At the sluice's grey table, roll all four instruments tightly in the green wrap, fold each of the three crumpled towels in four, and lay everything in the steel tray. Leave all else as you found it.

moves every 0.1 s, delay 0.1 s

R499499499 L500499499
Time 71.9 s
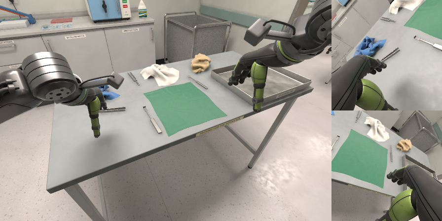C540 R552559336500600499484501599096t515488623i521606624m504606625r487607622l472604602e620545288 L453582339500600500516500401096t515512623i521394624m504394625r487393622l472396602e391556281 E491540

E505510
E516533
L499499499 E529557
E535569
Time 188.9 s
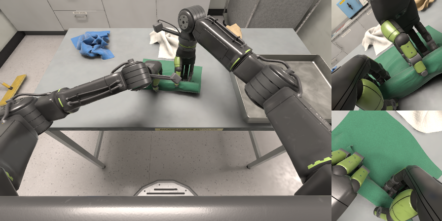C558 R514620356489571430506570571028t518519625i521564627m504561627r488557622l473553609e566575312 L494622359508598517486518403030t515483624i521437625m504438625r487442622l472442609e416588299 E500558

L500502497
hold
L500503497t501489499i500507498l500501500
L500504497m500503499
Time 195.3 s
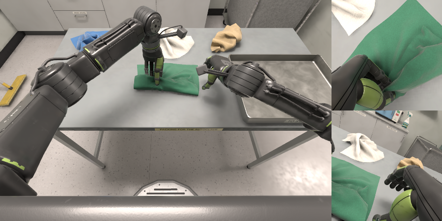C558 R539611354478593529513474596066t515506624i521587625m504587625r487588622l472590609e613585281 L494620359497579439489439422000t515467624i521453625m504453625r487447621l472451609e440574313 E500558

L500499500489501501500t501487496i500507497
L499499500491501501500t501485495i499508496m501504498r500501500
L499499500494500501500t501484495i498509496m500504498
L499499499497500501500t501484494i498510496m500504498
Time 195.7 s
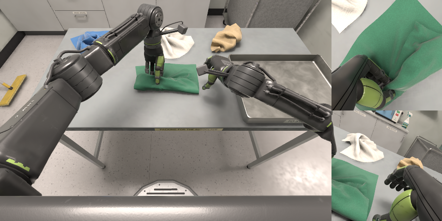C558 R539611354478593529513474596066t515506624i521587625m504587625r487588622l472590609e613585280 L494620359495568427490427432000t515465624i521452625m505454625r487448621l472451609e451569314 E500558

Lt502483494r500501500
Lt502482493i499512495
Lt502481493m501504498r500502499
Lt502479492i499513494
Lt503480493i500512495
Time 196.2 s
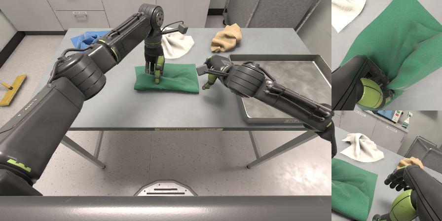C558 R539611354478593529513474596066t515506624i521587625m504587625r487588622l472590609e613585280 L494620359494567426491426434000t514465624i519452625m504455624r487449621l472451609e454568314 E500558

Lt502486496i500509497m500503499
R498499499 L498499499t501488496i498508497m499502499r500499501
L497499499t501493498i500506498m499501500
Lt500491498
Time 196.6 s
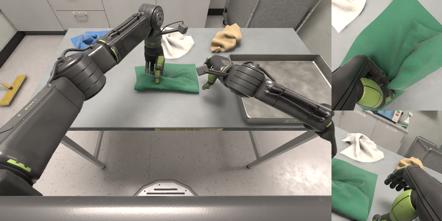C558 R539611354478593529513474596066t515506624i521587625m504587625r487588622l472590609e613585281 L494620359494567426491426434000t515465624i521452625m505455625r487450620l472451609e453568314 E500558

Lt501490497i499507497
Lt501489496m500501499r500501500
Lt501488496i499508497m501502499
L499498499501500499500t501488496i500506497m500500499r500499500l500499500
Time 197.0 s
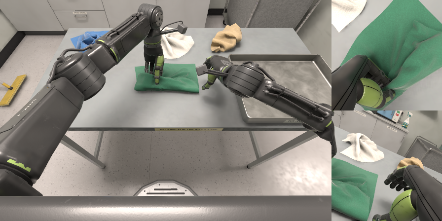C558 R538611354478593529513474596066t515506624i521587625m504587625r487588622l472590609e613585281 L494620359495567426491426434000t515465625i521452625m504455625r487449621l472451609e453568314 E500558

L499497498505500499500t501496498i501495501m500491501r500492501l498492501
L499497497509500499500t500508500i500483501m500482501r500482501l498480501
L498496497511500498500t500514501i499480501m500479501r500480500l499478500
L499495497510500498500t499515501i499481500m500486500r500487499l501486499e478504498
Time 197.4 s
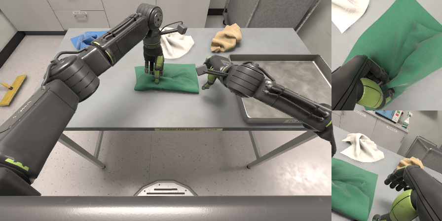C558 R538611354478593529513474596066t515506624i521587625m504587625r487588622l472590609e613585281 L494620359495572431490431428002t516464623i522447626m504447625r487442622l471443610e447571314 E500558

L499497497510499498500i500482499m500487500r500494499l501493499
L499498498510499498500t500503500i500484500m500493500r500498500l501496499
L499499498510500499500i500485500m500496500
L500498498508500499500i500495501
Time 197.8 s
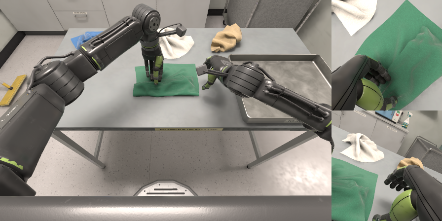C558 R539611354478593529513474596066t515506624i521587625m504587625r487588622l472590609e613585281 L494619359498582443489444418035t515478624i521428624m504429625r487428621l472427609e438573313 E500558

L499498498504500499500i500504501
Li500507501
hold
hold
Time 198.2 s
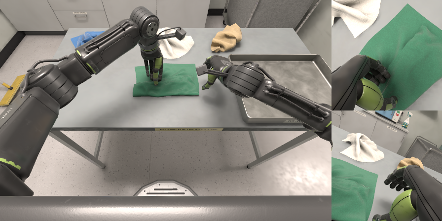C558 R539611354478593529513474596066t515506624i521587625m504587625r487588622l472590609e613585281 L494619359498586450488450414036t515478624i521426625m504428625r487428622l472425609e434574312 E500558

R499498501500499499500 L499497499502500500500
R499498503499497499500 L498494499504500499500
R498498506499493498500 L496491500508500499500
R498498509498490496500 L494488500510500499500
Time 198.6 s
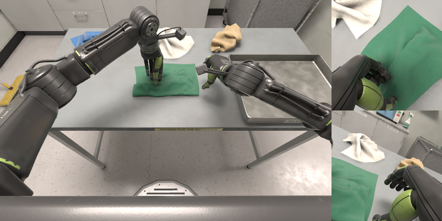C558 R538611355478594528511474596066t515506624i521587625m504587625r487588622l472590609e613585281 L494618359499588452488452413035t515478624i521428625m504428625r487428622l472425609e433574312 E500558

R498498511497488495500 L493486501512501498500
R497497513498486495500 L491485502513503497500
R497497514498486494500 L488488504512505497500
R497497514497486494500e498485512 L486491507510508498500
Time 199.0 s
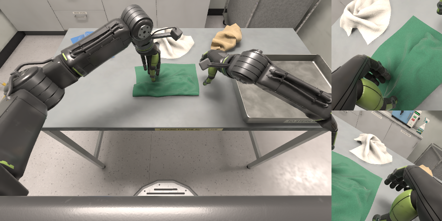C558 R538611360480596521492478597066t515506624i521587625m504587625r487588622l472590609e613581284 L491613361500595468485469406035t515478624i521428625m504428625r487428622l472425609e425574310 E500558

R497497514497486495500 L485495509508512498500
R498497515498486495500 L484497510507514498500
R498498514498485494500 L483498511506514498500
R497497514497485494500 L483497511506514498500
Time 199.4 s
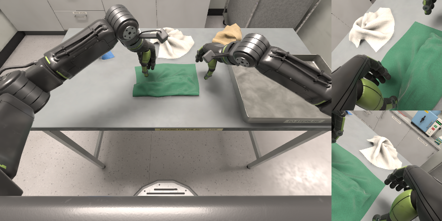C558 R537610366485598512470484594066t515506624i521587625m504587625r487588622l472590609e612575289 L485611365499598481468482407035t515478624i521428625m504428625r487428622l472425609e417575307 E500558

R498497514497486494500 L482497511506515498500
R497497514498486495500 L483498510506515498500
R497498514498485495500 L483498510506514498500
R498498513498486494500 L483498510506514499500
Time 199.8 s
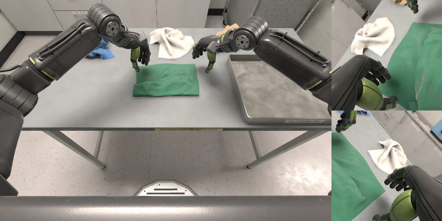C558 R537610373491599505449491585066t515506624i521587625m504587625r487588622l472590609e607571295 L478610371499599490448491415035t515478624i521428625m504428625r487428622l472425609e412575303 E500558

R498498511498487495500 L485498509506513499500
R498498509498489496500 L487498508505510499500
R499498507499492497500 L491499505503507499500
R499498504500496498500 L495499503502505499500
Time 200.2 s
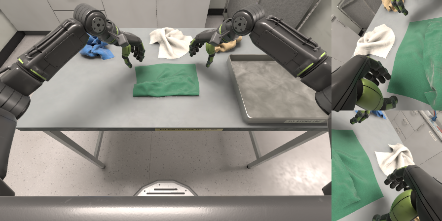C558 R536610378498600500432498574066t515506624i521587625m504587625r487588622l472590609e601569301 L471610375499600498433498426035t515478624i521428625m504428625r487428622l472425609e408575301 E500558

R500499501500498499500 L498498501
hold
hold
hold
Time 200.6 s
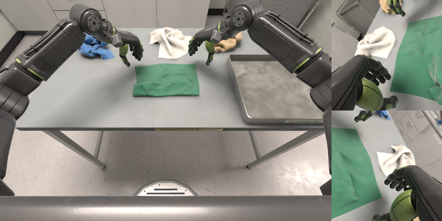C558 R536610379500600500429500571066t515506624i521587625m504587625r487588622l472590609e599568302 L470610377500600500429500429035t515478624i521428625m504428625r487428622l472425609e408575301 E500558

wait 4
Lt500501500i501498500
Lt500508501i501490502m500495501r500505498l500502500
Lt500520501i502482502m501483502r501519487l503515496
Lt500529499i502473499m502473501r502530467l506530482
Lt500526498i502476497m502472499r502526453l506533461
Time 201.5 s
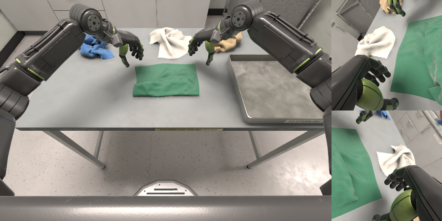C558 R536610379500600500429500571066t515506624i521587625m504587625r487588622l472590609e599568302 L470609377500600500430500429051t515486625i522418627m504422626r488435618l473430608e408575301 E500558

Li501485497r502512461l503519460
Lr501502478l500506472
Ll500500490
Ll501500498
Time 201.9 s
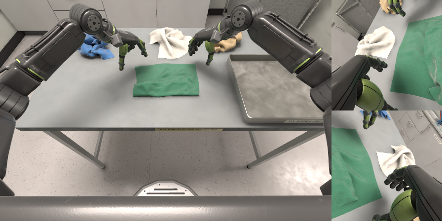C558 R536610379500600500429500571066t515506624i521587625m504587625r487588622l472590609e599568302 L470609377500600500430500429096t515511623i524395624m506395626r490460569l478461565e408575301 E500558

Ri500501500 Lr500500499l501500498
Rt500496500i501506501m500503500r500493499l500499500
Rt500489500i501509501m501510501r501472489l502481502
Rt500484499i502515499m502515500r502454466l506459489 Ll500500498
Rt500486498i502510499m502515500r503462450l507452465
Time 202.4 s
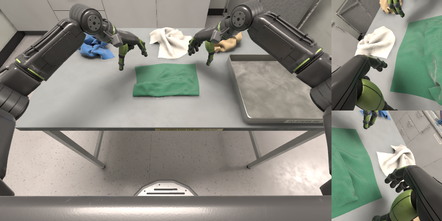C558 R536610379500600500429500571075t515502625i522593626m504591626r487578620l473585610e599568302 L470609377500600500430500429096t515512623i524395624m506394625r490460566l479462561e408575301 E500558

Ri501508498m502510499l503471453
Rr501497478l501491464 Ll500499500
Rl500502485
Rr500500496l501500495
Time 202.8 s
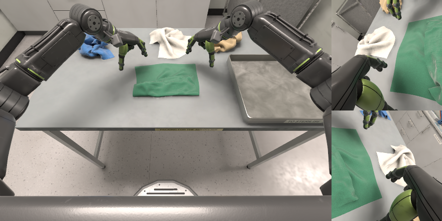C558 R536610379500600500429500571096t515488623i523605624m506606625r490540570l478538566e599568302 L470609377500600500430500429096t515512623i524395624m506394625r490460566l479461560e408575301 E500558

Rl500501497
Rl500500498
hold
Rl500500499
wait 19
R499499499t500514501i500488501m500491500 L501500499t500487501i500511501m500508500e500497501
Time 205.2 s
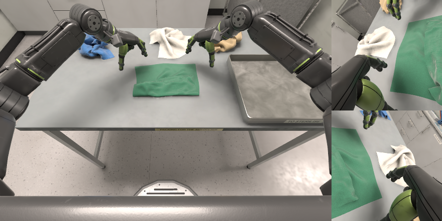C558 R536610379500600500429500571096t515488623i523605624m507606625r490540566l478539559e599568302 L470609377500600500430500429096t515512623i524395624m506394625r490460566l479461560e408575301 E500558

R499500500t500518501i500484501m500488500 L501501499t500484501i500515501m500512500
R498502500t500516501i500485501m500488500 L501501500500499500500t500485501i500513500m500512500
R497503500t500514500i500487500m500488500 L502503501500498500500t500488500i500511500m500512500
R496504501t500513500i500487500m500488500 L504504501500497500500t500486500i500512500m500512500
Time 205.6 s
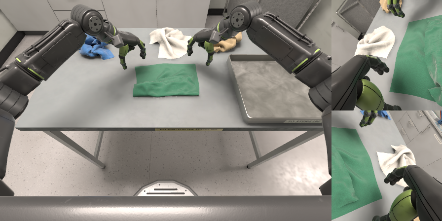C558 R535610380500600500429500571071t515505624i523589625m507594625r490540566l478539559e598569303 L470610377500600500430500428073t515496624i523410625m506406625r490460566l479461560e408574301 E500558

R496504501500499500500t500512500i500488500m500488500 L504505501500497500500t500486500i500512500m500512500
R496505501t500510500i500490500m500488500 L504505501500497500500t500489500i500512500m500512500
R496505501t500502500i500495500m500488500 L503505502500497500500t500498500i500505500m500512500
R495505501501499500500t500502500i500497500m500495500 L504504502501497500500t500498500i500505500m500505500
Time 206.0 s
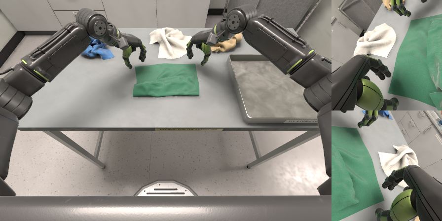C558 R534613380500600500429500570042t515519624i523574625m507578625r490540566l478539559e596570303 L472613378500600500434500425043t515481624i523425625m506422626r490460566l479461560e409575302 E500558

R495504502t500498500i501500500 L504505501501497500500t500502500i500501500m501500500
R495505502t500506499i500496499m500498499r500501499 L503505501500497500500t500493499i500505499m500502499r500499499l500500499
R496505501500499500500t500502500i500499500m500498500r500501500 L503505501500497500500t500497500i500501500m500503500r500499500
R496505501t501507499i500496499m500496499r500500499 L503505502500497500500t500492499i500504500m500505499r500500499
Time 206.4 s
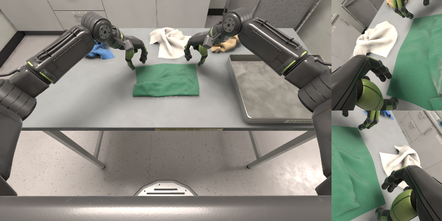C558 R531616382500600500428500569037t515521624i524571625m507574625r490540565l478539559e594571304 L473615379500600500437500422036t515479624i523428625m506426625r490460566l478461560e411577302 E500558

R496505501t500498501i500501501m500501501r500500501 L504505501500497500500t500501500i500499500m500499500r500500501
R496505500t500506499i500497499m500497499r500500499l501500499 L503505501500497500500m500499500l501500500
R497504500t500498501i500502501m500500501r500500501l501500500 L502505500500498500500
R499504500 L501504500m500501500
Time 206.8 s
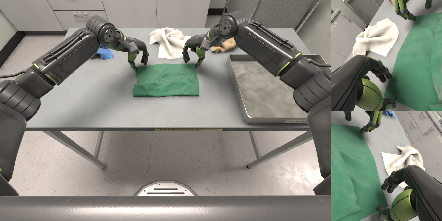C558 R530618382500600500427500569031t515524624i524570625m507571625r490540565l479539559e592572305 L475618380500600500441500420035t515478624i523428625m506427625r490460567l479461559e412578302 E500558

R499505500 L501504500m500501500r500500499
R500505499t500498500i500501500 L500504500
R500504499500499500500 L500504499500499500500
R500504499 L500504499
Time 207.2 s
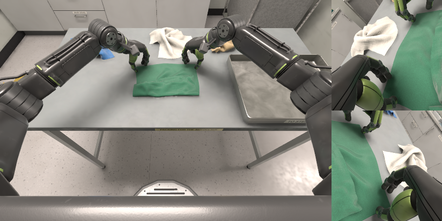C558 R530621383500600500427500569035t515522624i524572626m507572626r490540566l479539559e591573305 L475621380500600500441500419035t515478624i523428625m506428625r490460566l479461559e413579302 E500558

R499504499500500500500 L500504498
R500504499 L500504499
R500504499 L500503499
L500502499
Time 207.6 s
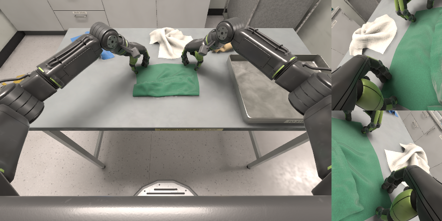C558 R529623383500600500427500568036t515521624i524572626m507572626r490540566l479539559e591574305 L475623380500600500441500419035t515478624i523428625m506428625r490460566l479461559e413580302 E500558

R500500499
L500500499
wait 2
R499499499t500505500i500494500m500494500 L501500499t500496500i500504500m500504500
L502500499
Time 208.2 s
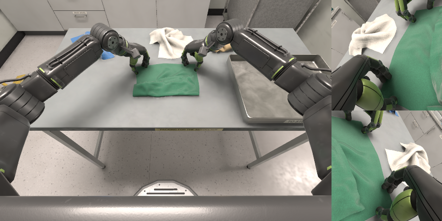C558 R529624383500600500427500568036t515521624i524572626m507572626r490540566l479539559e591575305 L475623380500600500441500419035t515479624i523428625m506428625r490460566l479461559e413580302 E500558

R498499499i500494500m500494500 L502500499m500504500
R497499499t500504500i500494500m500494500 L502500499t500496500i500504500m500504500
R497499499t500504500i500494500m500494500 L502500499m500504500
R498499499t500504500i500494500m500494500 L502500499t500497500i500504500m500504500
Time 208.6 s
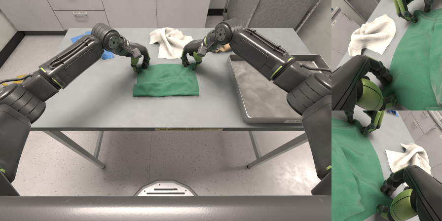C558 R528624383500600500427500568022t515527624i524564626m507564626r490540566l479539559e590575305 L476623380500600500441500419026t515474624i523433625m506434625r490460566l479461559e414580302 E500558

R498499499t500504500i500494500m500494500 L502500499t500496500i500504500m500504500
R498499499t500504500i500494500m500494500 L503500499i500504500m500504500
R497499499t500504500i500494500m500494500 Lt501496500i500504500m500504500
R497499499t500505500i500494500m500494500 L502500499t501496500i500504500m500504500
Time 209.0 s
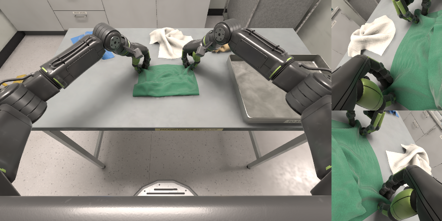C558 R528624383500600500427500568012t515531624i524558626m507557626r490540566l479539559e590575305 L477623380500600500441500419019t514471624i523437625m506438625r490460566l479461559e415580303 E500558

Rt500505500i500494499m500494499 L502500499t501496500i500504500m500504500
R498499499t500505500i500493499m500494499 L502500499t500496500i500504500m500504500
Rt499505500i500494499m500495500 Lt500496500i500504500m500504500
Rt499506500 Lt500496500i500504500m500504500
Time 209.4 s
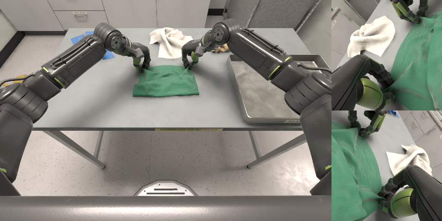C558 R526624383500600500427500568000t515535625i525550626m507550626r490540566l479539559e589575306 L478623380500600500441500419009t515467624i523443625m506443625r490460566l479461559e415580303 E500558

Rt500508499 Lt500496500i500504500m500505500
Rt501515495i498494497m499493496r500500499l500500499 Lt500495500i500504500m500505500
Rt503526490i496490496m498488493r500500497l500500497 Lt500495500i500505500m500505500
Rt504534484i494486493m497484490 L500500499t500495500i500505500m500505500
